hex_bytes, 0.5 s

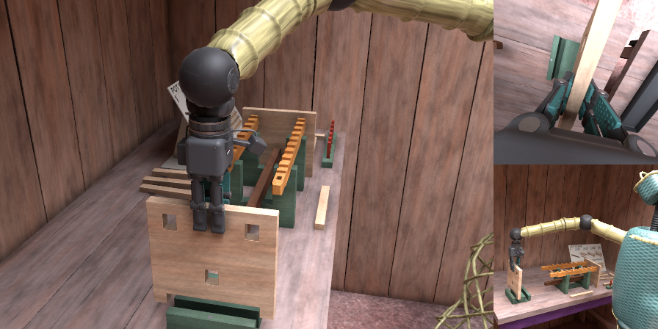R -56 390 680, -1 100 0, -22 0 -98, 20. Base. Camera 621, 0 40 92, 100 0 0

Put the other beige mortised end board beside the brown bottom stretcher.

8013CF6E3800800800FFF800800800
